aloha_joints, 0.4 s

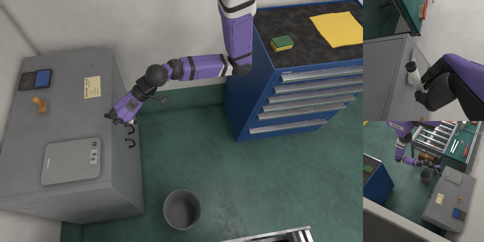R joints -5 -24 129 -22 -50 -44, 365 99 1016, 58 -27 -77, 49 87 6, 11, tips 15 34 121, 21 60 122, 4 59 123, -12 53 119, -28 55 107. Torso joints 439. Camera 194 557 1762, -7 -48 -87, -99 15 0
[-0.092, -0.414, 2.256, -0.383, -0.877, -0.769, 0.11, 0.015, 0.034, 0.121, 0.021, 0.060, 0.122, 0.004, 0.059, 0.123, -0.012, 0.053, 0.119, -0.028, 0.055, 0.107, 0.439]

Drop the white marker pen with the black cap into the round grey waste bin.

[-0.312, -0.517, 2.252, -0.400, -0.781, -0.807, 0.00, 0.017, 0.046, 0.117, 0.020, 0.053, 0.120, 0.004, 0.056, 0.122, -0.012, 0.053, 0.119, -0.028, 0.055, 0.108, 0.439]
